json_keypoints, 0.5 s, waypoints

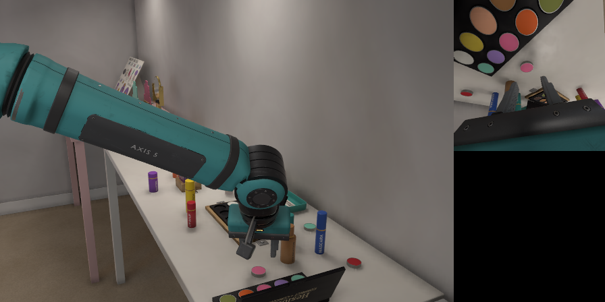R 623 -162 55, 36 31 -88, -66 75 0, 46. Camera 79 -654 492, 65 70 -30, 73 -68 0
{"arm": {"points": [580.0, -199.9, 161.0, 644.6, -187.4, 55.4, 601.3, -137.5, 55.4]}}

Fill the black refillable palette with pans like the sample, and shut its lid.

{"arm": {"points": [580.2, -199.8, 129.4, 644.9, -187.3, 23.8, 601.6, -137.4, 23.8]}}
